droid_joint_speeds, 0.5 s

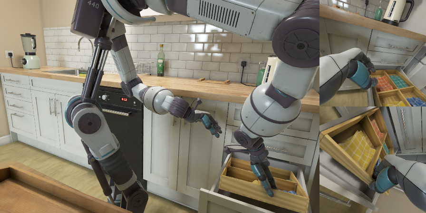R joints 73 61 -115 101 10 -51 46, 489 -457 615, -3 -63 -78, 82 43 -38, 1, tips 20 46 153, 26 67 154, 5 69 153. L joints 41 23 -84 109 150 80 -37, 498 -136 740, 46 -55 -70, -78 -62 -2, 21, tips 22 -37 154, 30 -78 155, 6 -79 154. Torso joints 522. Base. Camera -232 -866 1128, 46 85 -25, 88 -47 3

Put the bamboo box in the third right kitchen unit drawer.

[-0.09, -0.04, 0.05, -0.07, -0.14, 0.04, 0.15, 1.00, -0.002, 0.001, -0.002, 0.000, 0.007, 0.002, 0.000, 0.000, 0.000, 0.00, 0.00, 0.00, 0.00, 0.00, 0.00, 0.00, 0.82, 0.000, 0.000, 0.000, 0.000, 0.000, 0.000, 0.000, 0.000, 0.000, 0.000, 0.000, 0.000, 0.000]
